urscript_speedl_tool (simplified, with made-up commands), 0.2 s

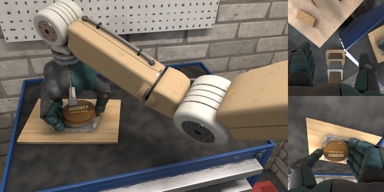R -164 441 510, -3 98 18, -97 2 -25, 86, tips 0 -59 180, 43 53 184, 14 53 184, -14 53 184, -43 53 184. L -354 321 232, 0 100 0, 50 0 87, 156, tips 0 97 180, 43 -93 183, 14 -93 183, -14 -93 183, -43 -93 183. Camera 1456, 2 61 79, 100 -4 0

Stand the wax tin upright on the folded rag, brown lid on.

right: speedl(in_tool([0.005, -0.003, 0.020, 0.00, 0.00, 0.00]), a=5)
right: rq_move(139)
right: set_thumb([0.000, 0.000, 0.000])
right: set_index([0.000, 0.000, 0.000])
right: set_middle([0.000, 0.000, 0.000])
right: set_ring([0.000, 0.000, 0.000])
right: set_little([0.000, 0.000, 0.000])
left: speedl(in_tool([0.000, 0.000, 0.000, 0.00, 0.00, 0.00]), a=5)
left: rq_move(0)
left: set_thumb([0.000, 0.000, 0.000])
left: set_index([0.000, 0.000, 0.000])
left: set_middle([0.000, 0.000, 0.000])
left: set_ring([0.000, 0.000, 0.000])
left: set_little([0.000, 0.000, 0.000])
